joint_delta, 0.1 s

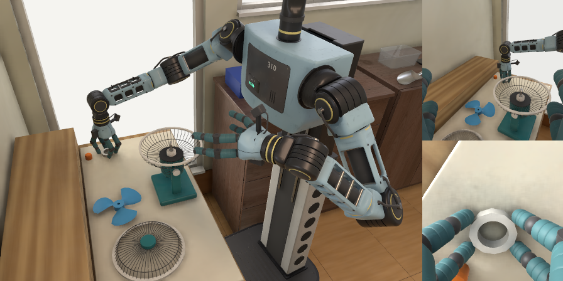R joints 40 41 -39 56 53 -79 -122, 526 -418 28, 1 0 -100, -55 84 -1, 35, tips 19 -25 131, 19 26 131, -19 26 131, -19 -27 131. L joints -13 36 30 144 -70 68 -128, 361 157 425, 39 -91 -15, -92 -39 -4, 112, tips 19 66 131, 19 -66 131, -19 -66 131, -19 66 131. Torso joints 765. Base. Camera 692 728 883, -39 -71 -59, -88 47 2

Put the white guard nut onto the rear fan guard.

R500500500500500500500489t500506500i500494500m500494500r500506500 B500500500
